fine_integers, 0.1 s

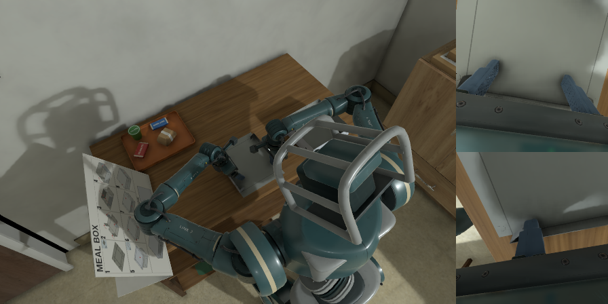R 386 -92 19, 0 0 -100, 100 1 0, 0. L 447 55 15, 1 -42 -91, -100 -1 0, 100. Base. Camera -115 317 1075, 51 -22 -83, -50 -86 -8
38592,-9182,1875,-22016,-22338,-26,0,44707,5496,1532,19963,-19667,4410,10001,0,0,0

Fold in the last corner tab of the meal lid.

38121,-9384,1775,-22026,-22358,-39,0,44613,5562,841,19978,-19659,4260,10042,1,4,2
